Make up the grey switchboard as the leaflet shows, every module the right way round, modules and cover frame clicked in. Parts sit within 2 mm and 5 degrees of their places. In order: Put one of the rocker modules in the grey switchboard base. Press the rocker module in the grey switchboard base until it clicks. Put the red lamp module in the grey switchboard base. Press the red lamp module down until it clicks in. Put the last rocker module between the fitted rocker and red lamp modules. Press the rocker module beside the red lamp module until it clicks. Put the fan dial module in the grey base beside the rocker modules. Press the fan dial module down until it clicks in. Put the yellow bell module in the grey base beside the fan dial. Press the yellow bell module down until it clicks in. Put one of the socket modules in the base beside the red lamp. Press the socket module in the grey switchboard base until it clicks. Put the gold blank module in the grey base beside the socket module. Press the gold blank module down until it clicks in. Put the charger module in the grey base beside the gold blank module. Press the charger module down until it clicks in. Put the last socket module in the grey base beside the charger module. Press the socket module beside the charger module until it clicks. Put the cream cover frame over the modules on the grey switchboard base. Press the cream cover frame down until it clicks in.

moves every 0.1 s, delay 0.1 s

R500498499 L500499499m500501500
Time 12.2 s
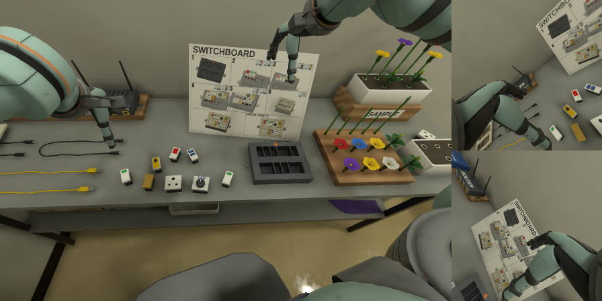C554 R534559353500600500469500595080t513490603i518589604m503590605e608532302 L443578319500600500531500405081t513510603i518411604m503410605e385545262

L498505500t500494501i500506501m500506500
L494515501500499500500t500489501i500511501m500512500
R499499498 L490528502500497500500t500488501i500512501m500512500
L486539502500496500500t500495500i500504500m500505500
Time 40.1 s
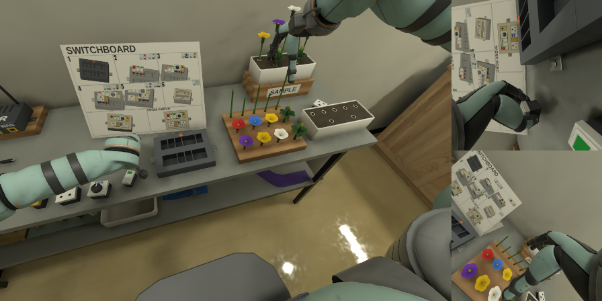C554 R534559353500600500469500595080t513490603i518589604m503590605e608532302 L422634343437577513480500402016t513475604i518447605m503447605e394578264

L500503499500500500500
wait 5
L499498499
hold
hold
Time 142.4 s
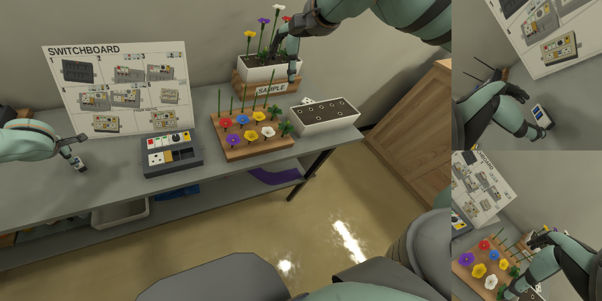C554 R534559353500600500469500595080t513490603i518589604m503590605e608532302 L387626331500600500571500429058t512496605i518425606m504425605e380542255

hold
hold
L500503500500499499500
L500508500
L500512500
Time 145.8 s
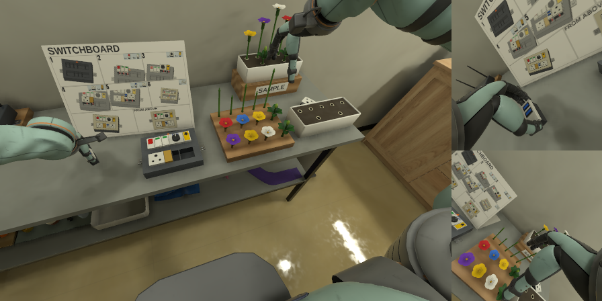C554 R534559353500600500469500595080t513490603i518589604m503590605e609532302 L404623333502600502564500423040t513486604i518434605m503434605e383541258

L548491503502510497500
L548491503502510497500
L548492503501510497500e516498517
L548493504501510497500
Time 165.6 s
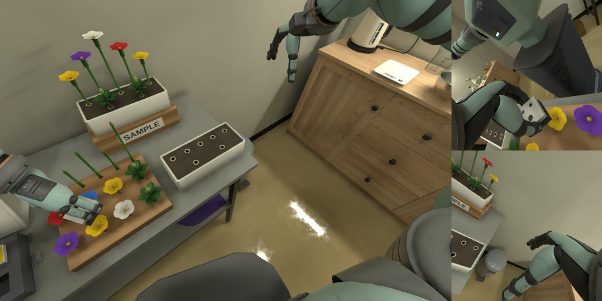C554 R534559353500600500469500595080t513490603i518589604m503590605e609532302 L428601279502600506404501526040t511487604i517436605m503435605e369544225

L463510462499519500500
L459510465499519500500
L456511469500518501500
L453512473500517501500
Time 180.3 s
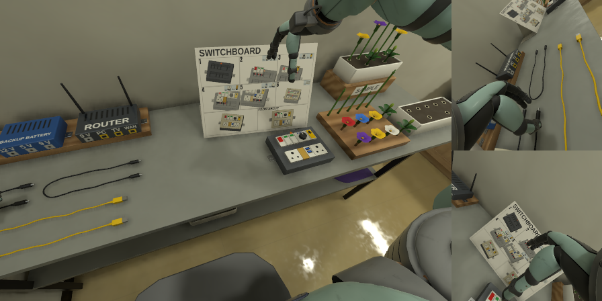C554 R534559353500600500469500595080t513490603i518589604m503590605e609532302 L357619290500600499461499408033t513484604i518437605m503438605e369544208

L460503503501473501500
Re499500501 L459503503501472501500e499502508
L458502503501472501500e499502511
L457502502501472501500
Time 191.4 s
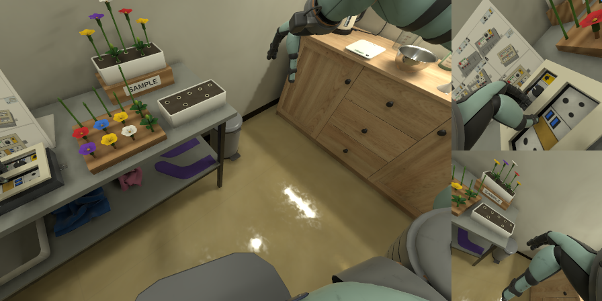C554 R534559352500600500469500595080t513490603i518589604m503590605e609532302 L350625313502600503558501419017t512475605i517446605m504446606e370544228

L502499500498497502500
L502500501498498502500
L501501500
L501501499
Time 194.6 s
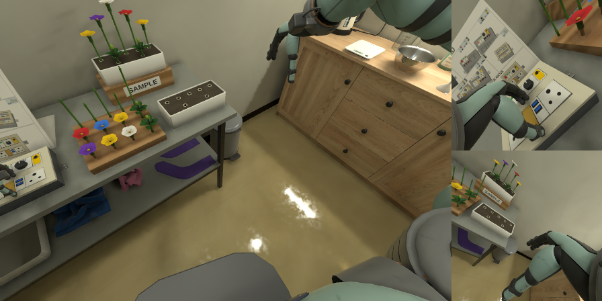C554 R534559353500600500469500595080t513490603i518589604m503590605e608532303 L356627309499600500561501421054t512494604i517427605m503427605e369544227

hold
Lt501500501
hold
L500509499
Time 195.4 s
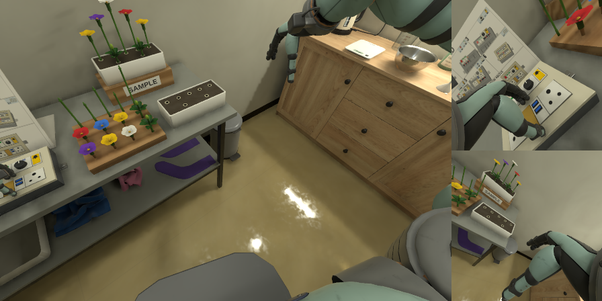C554 R534559353500600500469500595080t513490603i518589604m503590605e608532302 L356627308499600500562501421056t513495605i518427606m503427606e369543226

L496463479t499513498i499487498m500487499
L494458469
L491458464
L490461463i500499500
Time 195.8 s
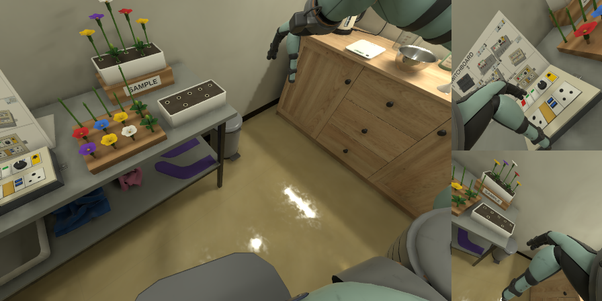C554 R534559352500600500469500595080t513490603i518589604m503590605e609532302 L354612300498600501562502421081t513510603i518411604m504411605e370535214

L491466466
L492470472
L494478479
L497485485
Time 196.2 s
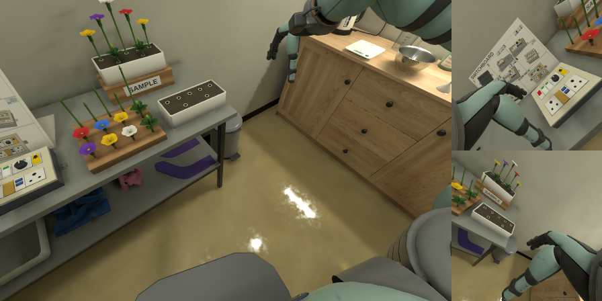C554 R534559353500600500469500595080t513490603i518589604m503590605e609532302 L350598286498600501562502421081t513511603i518411604m504410605e373529197

L498491492
hold
hold
hold
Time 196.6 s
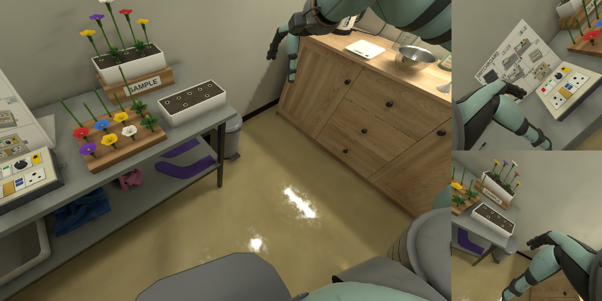C554 R534559353500600500469500595080t513490603i518589604m503590605e608532302 L349594282498600501561502421081t513511603i518411604m504410605e375527193

hold
hold
hold
hold
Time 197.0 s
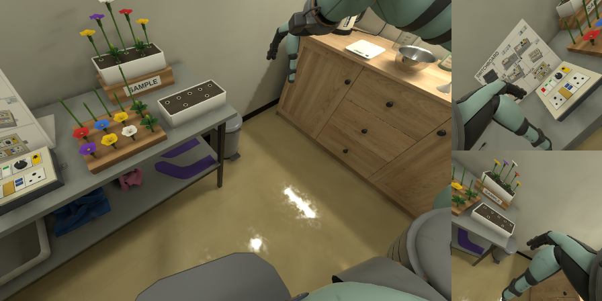C554 R534559353500600500469500595080t513490603i518589604m503590605e609532302 L349594282499600501561501421081t513511603i518411604m504410605e375527193

hold
hold
hold
hold
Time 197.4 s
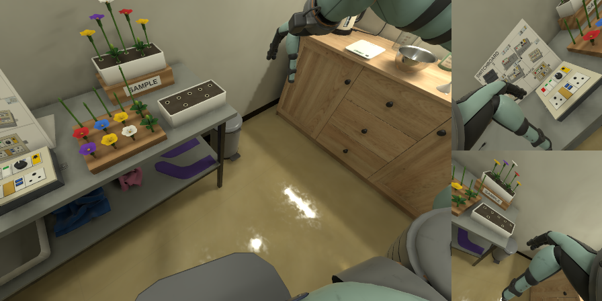C554 R534559353500600500469500595080t513490603i518589604m503590605e609532302 L349594282499600501562501421081t513511603i518411604m504410605e375527193

done
